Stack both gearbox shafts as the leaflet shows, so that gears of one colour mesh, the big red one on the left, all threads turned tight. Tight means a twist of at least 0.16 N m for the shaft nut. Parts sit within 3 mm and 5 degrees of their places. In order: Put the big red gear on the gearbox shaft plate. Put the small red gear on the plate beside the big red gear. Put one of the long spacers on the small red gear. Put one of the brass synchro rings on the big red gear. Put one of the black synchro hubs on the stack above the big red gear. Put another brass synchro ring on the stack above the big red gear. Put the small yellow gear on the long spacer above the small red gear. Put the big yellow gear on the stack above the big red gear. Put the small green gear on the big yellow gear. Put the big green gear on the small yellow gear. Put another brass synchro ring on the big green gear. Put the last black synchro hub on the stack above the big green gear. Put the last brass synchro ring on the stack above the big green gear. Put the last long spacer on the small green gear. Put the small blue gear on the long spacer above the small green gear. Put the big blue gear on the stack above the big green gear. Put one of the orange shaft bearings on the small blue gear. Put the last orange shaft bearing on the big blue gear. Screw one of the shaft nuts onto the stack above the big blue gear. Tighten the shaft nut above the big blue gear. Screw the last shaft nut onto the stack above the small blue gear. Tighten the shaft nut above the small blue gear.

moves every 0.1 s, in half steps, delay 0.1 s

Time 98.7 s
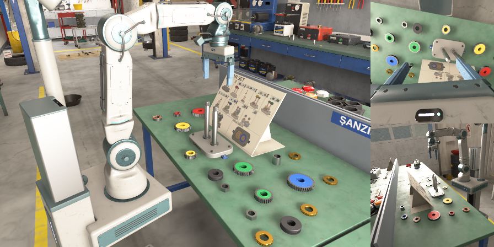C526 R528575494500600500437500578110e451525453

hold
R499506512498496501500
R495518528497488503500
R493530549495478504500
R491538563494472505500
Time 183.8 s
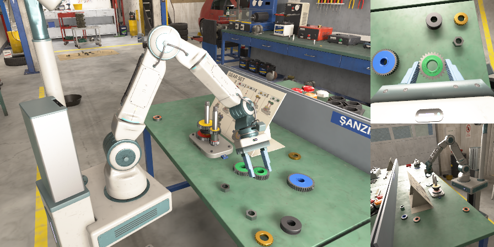C526 R560637444524582448409500458060e480533463

R466426585
R462432591
R461436594
R460440597
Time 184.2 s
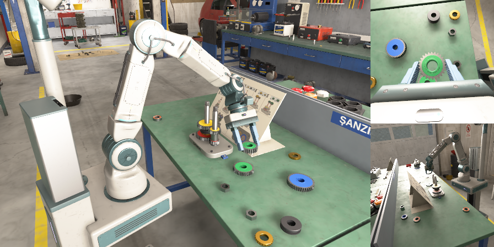C526 R553622462524582448409500458060e469529463

R460446597
R459450599
R458454602
R456458603
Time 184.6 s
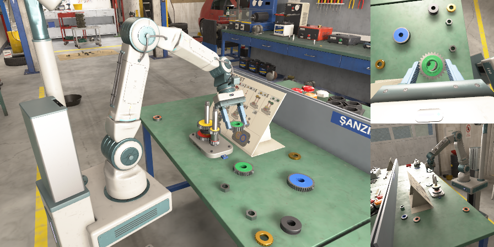C526 R544612482524582448409500458060e465528466

R456464603
R457468605
R456472607
R456478607
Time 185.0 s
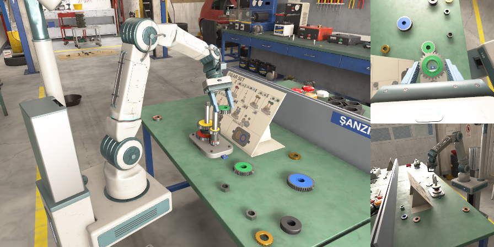C526 R535605504524582448409500458060e465530472

R455486605
R457494605
R458502598
R467506578
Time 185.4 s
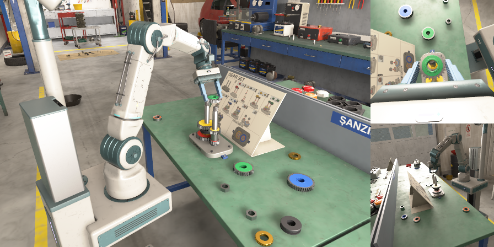C526 R526603526524582448409500458060e468534483

R477508552
R489506525
hold
R500498500
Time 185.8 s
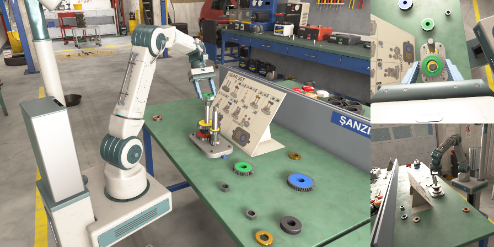C526 R523605533524582448409500458060e469536488

hold
R500500500
R500510500
R499522498
R500530500
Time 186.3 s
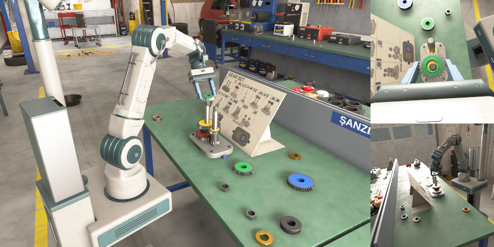C526 R523607533524582448409500458060e469536488

R500530500
R500532500
R499534498
R500546500
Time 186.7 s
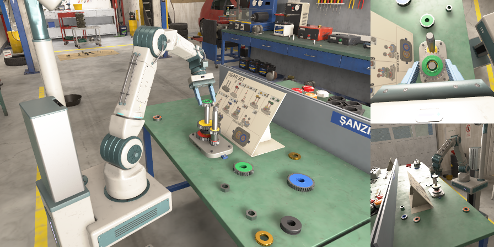C526 R523614533524582448409500458060e470538490

R500558500
R500568500
R500570500
R500556500
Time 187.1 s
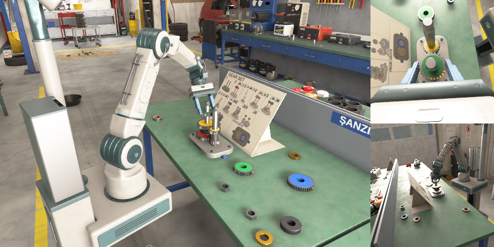C526 R523628533524582448409500458060e473540493

R500538500
R497522499
R499514498
R500506500
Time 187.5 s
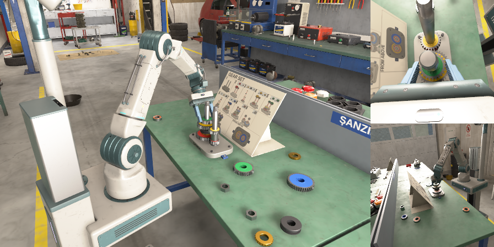C526 R523634533524582448409500458060e474542495

R500502500
hold
hold
R500500500500500500510
R500498500500500500509
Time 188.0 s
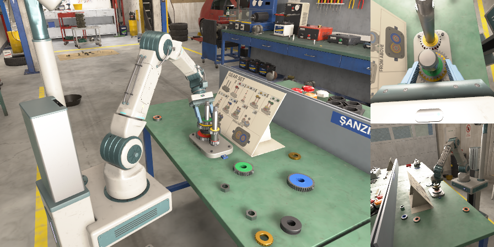C526 R523634533524582448409500458070e474542496

hold
hold
hold
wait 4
R499480498500502500500
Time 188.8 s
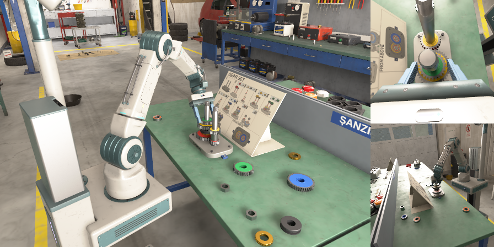C526 R523634533524582448409500458069e474542496

R502460495500506500500
R510436478500514500500
R521424460500522500500
R531422442500530500500
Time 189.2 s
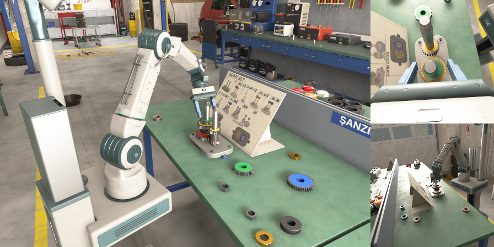C526 R525622529519582446406500467069e473539491

R536430429500532500500
R542442422500534500500
R546454416498536501500
R548472415498538501500
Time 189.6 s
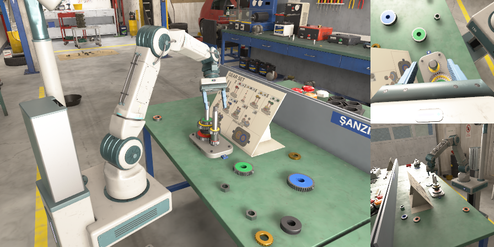C526 R533610513505582443400500490069e474536483

R546488416498538501528
R542504418499538498500
R539518421499538498500
R539536426500538500500
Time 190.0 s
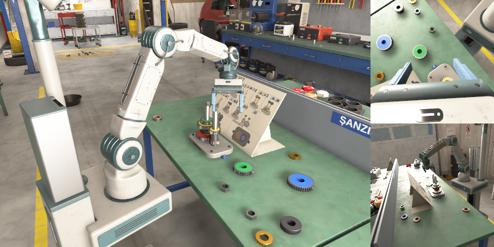C526 R542610496490582444402500518097e480537480

R539550430500538500500
R535566436500536500500
R531578442500534500500
R527588448500534500500
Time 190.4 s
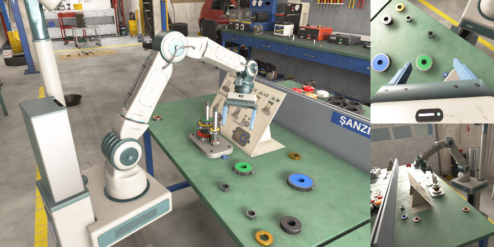C526 R549623483475582448410500543097e490542479

R524592456500532500500
R519592465500528500500
R516586471500522500500
R513570479500518500500
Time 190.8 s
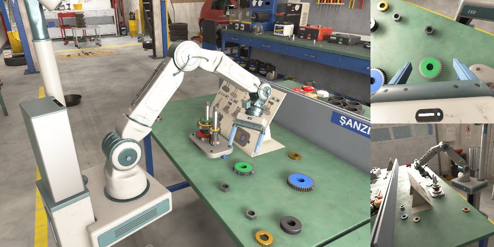C526 R553642475465582454420500561097e501550480

R507548486499512498500
R503524492501506497500
R499508498
hold
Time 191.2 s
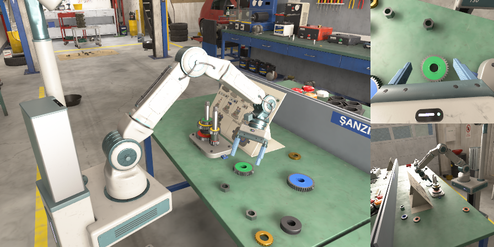C526 R554648473463582457424500565097e504553480

hold
hold
hold
R499516503
R500534504
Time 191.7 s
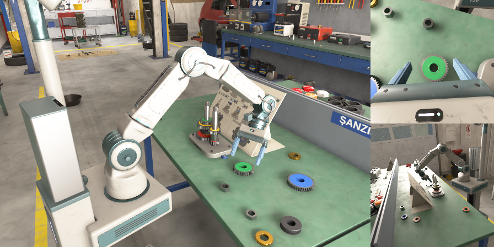C526 R554648473463582457424500565097e505553480

R500546504
R499546503
R498536501
R500524500
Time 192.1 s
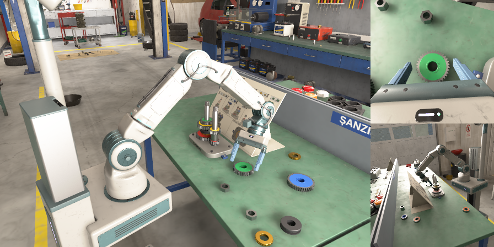C526 R554657474463582456424500565097e508557482

R502510499500500500500
R500504500
hold
R500500500500500500471
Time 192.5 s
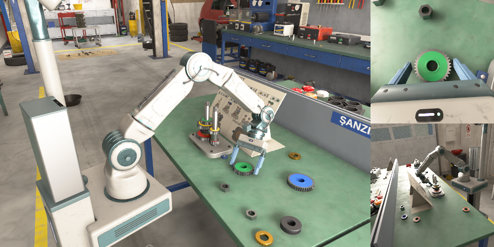C526 R554660474463582456424500565097e508558482

hold
hold
hold
hold
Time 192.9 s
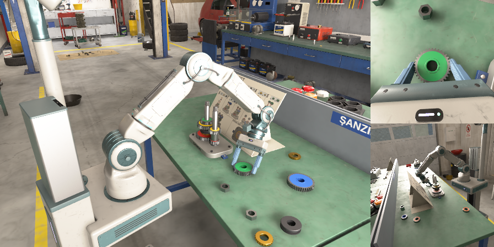C526 R554660474463582456424500565080e509558482

hold
R500480500500504500500
R499458503500510500500
R496428506500522500500
R493410510500534500500
R491402515500538500500
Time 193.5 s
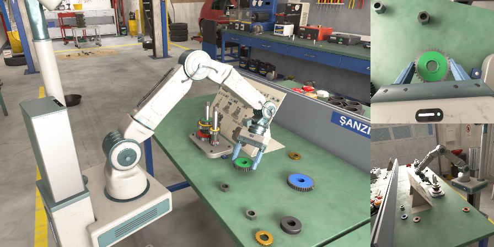C526 R554650475458582461431500573080e505554479

R487404519500540500500
R483408525499540503500
R483414530499540503500
R481418535500540500500
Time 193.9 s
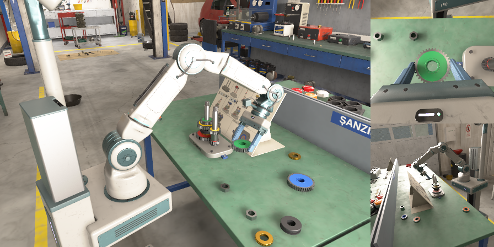C526 R551631479449582474455500589080e501548476

R477420541500540500500
R472424545500540500500
R472430550501540502500
R468436556501540502500
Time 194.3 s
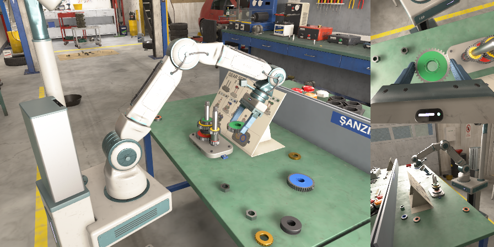C526 R546615488444582490482500598080e495544475

R466442561500540500500
R460450568500540500500
R457460574500540500500
R455476581500538500500
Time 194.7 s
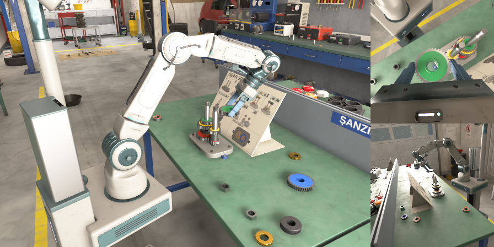C526 R538604501443582507511500599080e487539474

R453490582501536502500
R462504567501526502500
R474510545500516500500
R488508523500508500500
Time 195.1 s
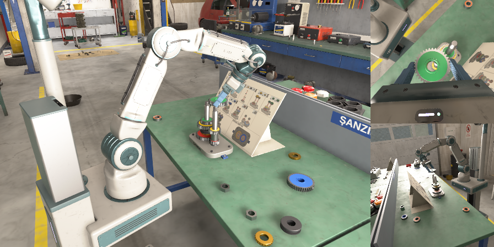C526 R530603516446582519533500594080e481536475

hold
hold
hold
hold
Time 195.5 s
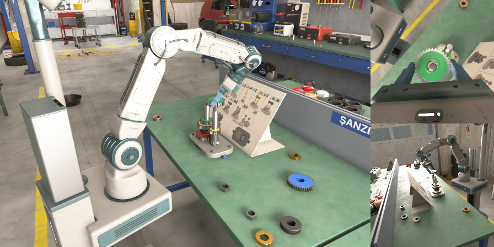C526 R529604518446582520535500594080e481536475

R500510500
R500522500
R500530500
R502530499
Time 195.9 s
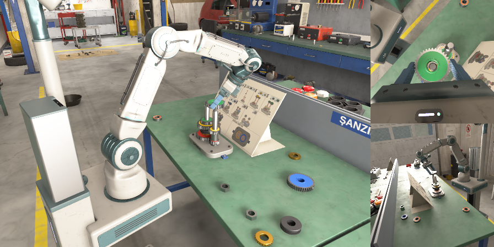C526 R529609518446582520535500594080e482536476

R502530499
R500532500
R499544498
R501558497e513512518
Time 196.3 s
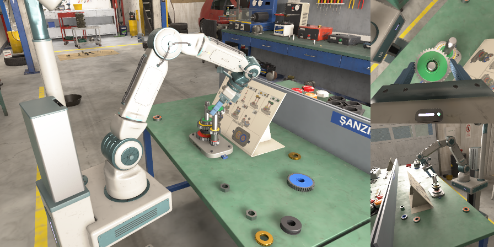C526 R529616518446582520535500594080e483538477

R499568498
R500568500
R502554499
R501536497
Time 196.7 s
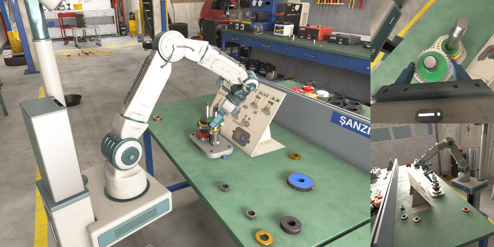C526 R529630518446582520535500594080e487541481

R499520498
R499512498
R500506500
hold
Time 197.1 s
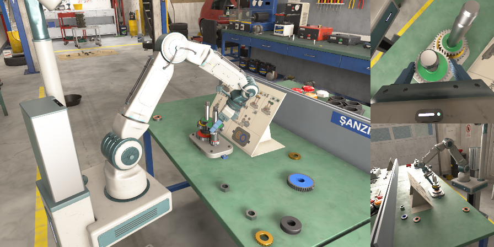C526 R529634518446582520535500594080e488542482

hold
R500498500500500500510
R500498500500500500509
hold
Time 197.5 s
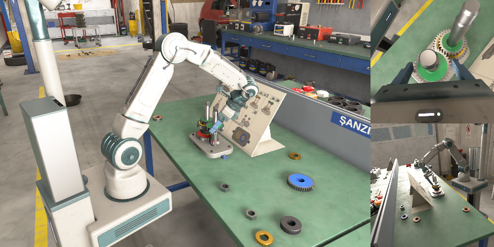C526 R529634518446582520535500594089e488542482

hold
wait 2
R516490493
R537480485
R564470476501506502500
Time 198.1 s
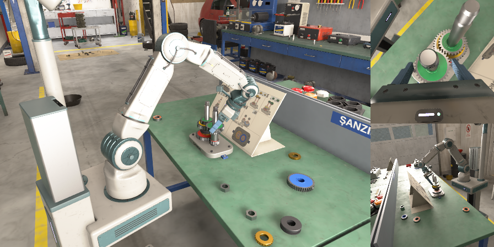C526 R531633517446582520535500594089e490543482

R582462468501514502500
R594460460502522504500
R595462453503530503500
R593470448504534505500
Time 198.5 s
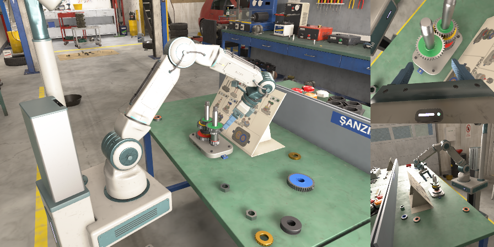C526 R548625510447581526545500589089e499548478

R590478442504538505500
R587490439504538505500
R581500442504538505475
R576512444504538505500
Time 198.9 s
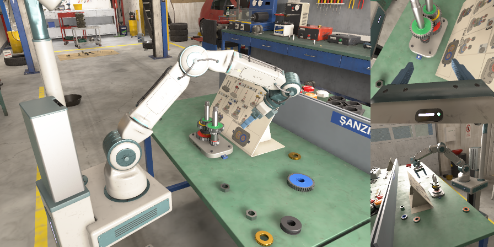C526 R566621498454578542567500574089e510554471

R572522450504540505500
R572532459503540503500
R572538470505540502500
R574546484505540502500
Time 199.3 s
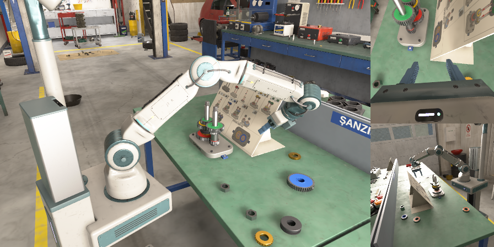C526 R582626489465576555585500553064e518562464

R577554496505538502500
R583560515505538502500
R588562531506538499500
R587560542506534499500
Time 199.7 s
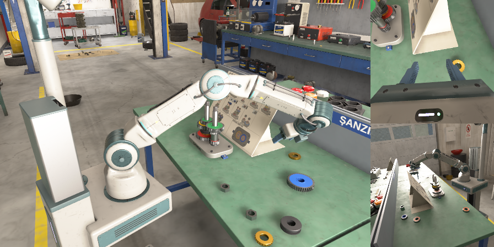C526 R598637489481573566596501527064e526573462

R578552548504528500500
R561540543502520499500
R540526535502514499500
R520510520
